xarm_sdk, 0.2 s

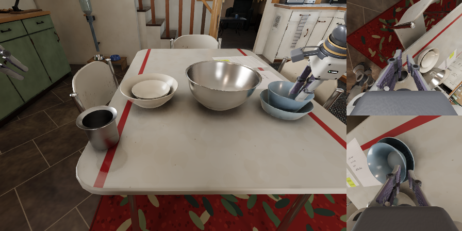R 617 -354 113, 33 -7 -94, -91 22 -34, 18. L 538 420 201, 41 -27 -87, 78 -39 49, 12. Camera 164 5 360, 79 4 -61, 6 -100 0
right.set_servo_cartesian([617.5, -353.6, 112.9, -160.1, 0.5, -103.3])
right.set_gripper_position(129)
left.set_servo_cartesian([538.1, 419.9, 201.5, 150.6, 2.8, 62.1])
left.set_gripper_position(85)

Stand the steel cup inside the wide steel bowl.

right.set_servo_cartesian([607.0, -351.7, 142.8, -160.3, 0.5, -103.3])
left.set_servo_cartesian([537.9, 420.0, 201.4, 150.6, 2.8, 62.1])
